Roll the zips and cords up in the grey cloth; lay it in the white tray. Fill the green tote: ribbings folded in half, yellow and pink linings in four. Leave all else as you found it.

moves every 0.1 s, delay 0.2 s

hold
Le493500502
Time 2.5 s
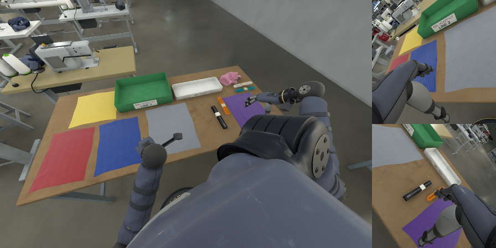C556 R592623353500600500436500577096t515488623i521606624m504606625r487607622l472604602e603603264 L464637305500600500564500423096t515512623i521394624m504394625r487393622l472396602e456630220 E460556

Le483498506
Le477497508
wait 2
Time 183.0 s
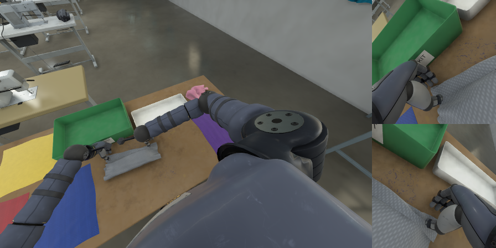C556 R445666332506599484467517593028t515525625i521568625m504568625r488569622l473571610e526593341 L393665312505599484533483407029t515475625i521431625m504431626r487431621l472429609e393603217 E460556

R499477498502500501500t501497500i500503500m500503500r500503500l500503500 L491470488506500502500t500503500i500498500m500497500r500498500l500498500
R498476494504500501500t501491500i500508500m500508500r500508500l500508500 L488473479506500502500
R496476490505500502500t500497500i500502500m500503500r500502500l500502500e493492503 L485478473506500502500t500502500i500498500m500498500r500498500l501498500
R492480486505500502500t500490500i500510500m500510500r500510500l500509499 L484484469505500501500
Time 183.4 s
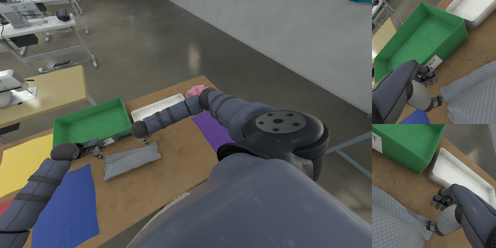C556 R445658332505599486467515593036t515521625i521573625m504572625r488573622l473575610e526590343 L390653309503599490533489406034t515478625i521429626m504428626r487428621l472426609e388598209 E460556

R490485482504500501500t500498500i500502500m500502500r500502500l500502499 L484488467504500501500t500502500m500499500r500498500l500498500
R488490479503500501500t500490500i500510500m500510500r500510500l500510500 L484491465503500501500
R487493478503499501500t500498500i500502500m500502500r500502500l500502500 L484493464503500501500t500502500i500498500m500498500r500498500l500498500
R487495478t500490500i500510500m500510500r500510500l500509499 L484495464r500499500
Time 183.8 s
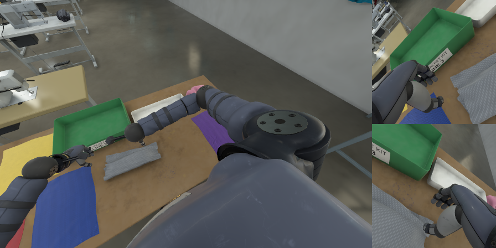C556 R441650326502600493467508594051t515514625i521580626m504580625r487580622l473582609e520589342 L383647296501600497534497406038t515480625i521427626m504427626r487426621l473425609e385593192 E460556

R487496478502499500500t500497500i500503500m500503500r500503499l500501500 L485497464502501501500t500502500i500497500m500498500r500498500l500498500
R486497478t500489500i500510500m500511500r500510499l500510497e479502490 L485499465502500501500
R486499478502499501500t500495500i500504500m501504500r500504500l500506498e479502489 L486501464502500500500t500503500i500498500m500498500r500497500l500497500
R486501479t500488500i500512500m501512500r500512500l500508497e480503487 L486501464502500500500m500498500r500498500
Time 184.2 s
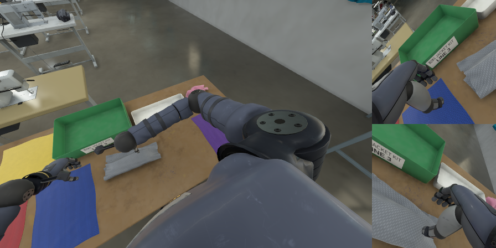C556 R435648317502600496465504594066t515506625i521588626m503588626r487588622l473589609e511591337 L376645281499600501533501406042t515481624i521425626m504425626r487424621l472423610e384585176 E460556

R486503479502499501500t500494499i500505499m500505499r500506500 L487501464502500501500t500503500i500498500m500497500r500498500l500497500
R487504481t500489499i499507500m500511500r500511500l499509495 L489501467
R489505484t500494499i500505499m500506500r500506500l499506497 L491502471501500500500r500498500
R492506488501500500500t500494499i500507499m500507500r500506500l499506497 L492502476501500500500
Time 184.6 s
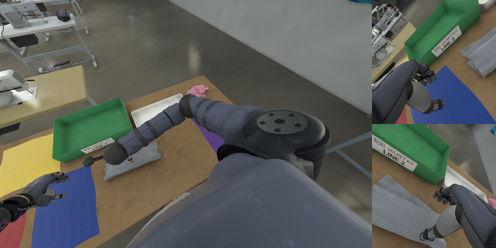C556 R428649307501600499464501593089t515495625i521598626m504599625r487600622l472598606e503593332 L370645264498600504533504406047t514484624i521422626m504422626r487422621l472419610e385574163 E460556

R493505490i500504499r500503500l500505497 L493502481t501501500i500499500m500499500l500499500
R495504492t500498500m500503500r500503500l500504498 L495501486
R496503494500499501500 L497501489
Rt500499500m500501500 L499501494500500500500
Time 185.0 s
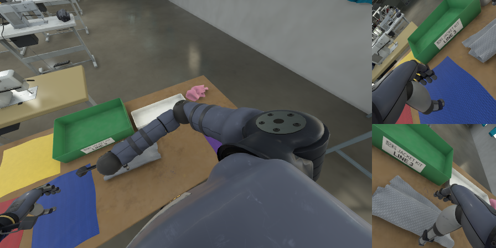C556 R425651303501600500464501593096t515489623i521604625m504605625r487606622l472602603e499594327 L367646256498600505533505406049t515485624i521422626m504421626r487420621l472418610e386567158 E460556

hold
hold
hold
R500504500501500500500
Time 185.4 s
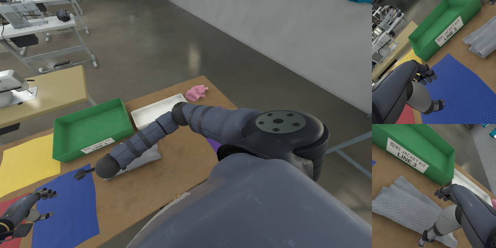C556 R425651302500600500463500593096t515488623i521605624m504606625r487607622l472604602e498595327 L366646254498600505533505406050t515485624i521421626m504421626r487420621l472418610e386566157 E460556

R499509500502499501500
R498515500503499501500
R498518500503499501500e498504495
R499522500502499501500e498505494
R499522500
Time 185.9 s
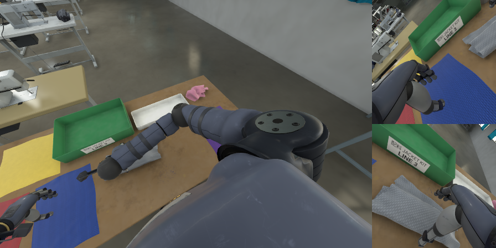C556 R424657302499600503462496592096t515488623i521605624m504606625r487607622l472604602e498596325 L366646254498600505533505406050t515485624i521421626m504421626r487420621l472418610e386566157 E460556

R500521499501500500500
R500517500
R500513500
R499509500
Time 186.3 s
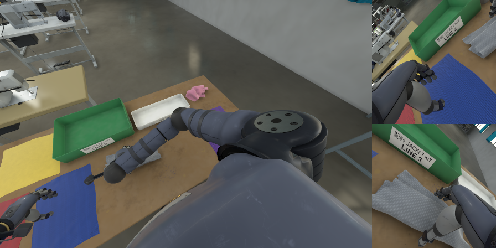C556 R424665302499600505462495592096t515488623i521605624m504606625r487607622l472604602e498600322 L366646254498600505533505406050t515485624i521421626m504421626r487420621l472418610e386566157 E460556

hold
hold
R501500500
Rt500502501i500498501m500497500r500497500l500498501
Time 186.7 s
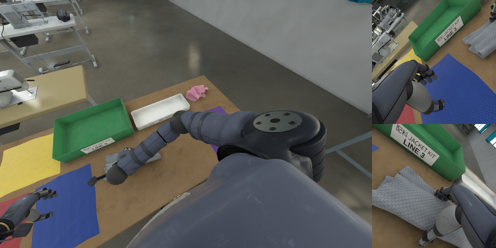C556 R423668302498600505462495592096t515488623i521605624m504606625r487607622l472604602e498600321 L366646254498600505533505406050t515485624i521421626m504421626r487420621l472418610e386566157 E460556

hold
Rt500505501i500495501m500496500r500496500l500498501
R500500499t500503501i500498501m500499500r500494500l500496502
Rt500509502i500497501m500497500r500494500l500496502
Rt500503501i500504499m500499500r500496500l500498501
